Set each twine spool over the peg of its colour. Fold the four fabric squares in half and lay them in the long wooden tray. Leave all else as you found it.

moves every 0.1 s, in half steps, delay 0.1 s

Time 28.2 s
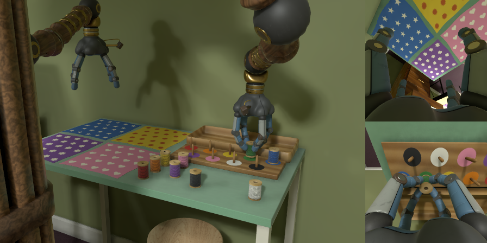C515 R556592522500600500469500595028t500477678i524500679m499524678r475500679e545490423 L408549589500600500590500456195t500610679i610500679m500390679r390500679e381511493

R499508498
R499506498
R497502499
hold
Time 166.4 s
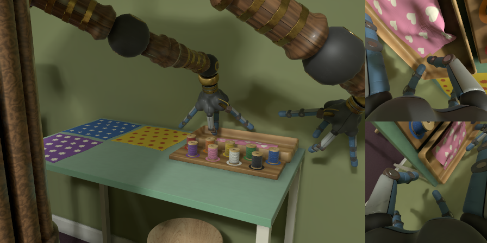C515 R610588522463577551544466583060t500460679i645500659m500540679r355500659e567507410 L530594578515594531476534409015t500517678i644500660m500483678r356500660e461500473

Li503500497
L497502499i501500499
L497506499r495500496
L498508501r497500497
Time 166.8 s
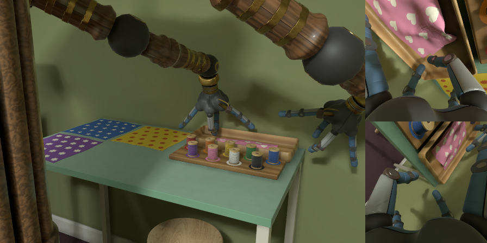C515 R610588522463577551544466583060t500460679i645500659m500540679r355500659e567507410 L530595578515594530476533409015t500518678i646500657m500483679r358500661e461500473

L498508501500502500500r496500496
L498510501r499500499
L498510501
L497510499
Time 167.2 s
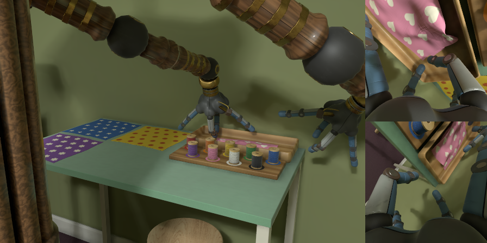C515 R610588522463578551544466583060t500460679i645500659m500540679r355500659e567507410 L531598578515594530475533409015t500518678i646500658m500483679r354500657e460501476

L497506499
L497502499
hold
hold
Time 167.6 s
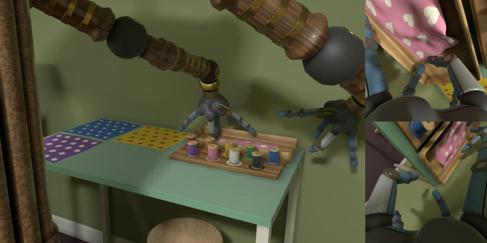C515 R610588522463577551544466583060t500460679i645500659m500540679r355500659e567507410 L531599579516594530475533409015t500518678i646500658m500483679r354500657e459501477

hold
L496498500
L496500500
L495500498
L495500498
L495500498
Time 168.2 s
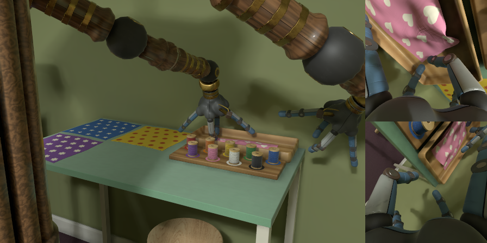C515 R610588522463577551544466583060t500460679i645500659m500540679r355500659e567507410 L531600579516594530475533409015t500518678i646500658m500483679r354500657e459502477

L495500498
L495500498
L496502500
hold
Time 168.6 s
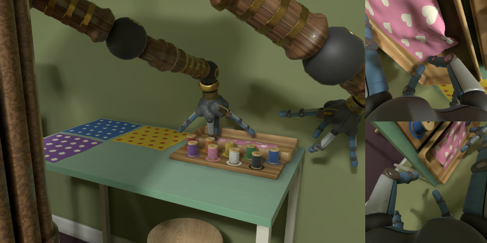C515 R610588522463577551544466583060t500460679i645500659m500540679r355500659e567507410 L531600579516594530475533409015t500518678i646500658m500483679r354500657e459502477

L495500498t500500501
L495500498
L495500498503500501500t500501501
Lt500502501
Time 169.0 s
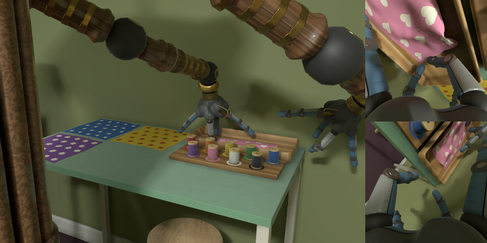C515 R610588522463577551544466583060t500460679i645500659m500540679r355500659e567507410 L530601578516594530475533409014t500516678i646500658m500483679r354500657e459502477

L496500500500500500500t500503501
Lt500504502
hold
Lt500504502
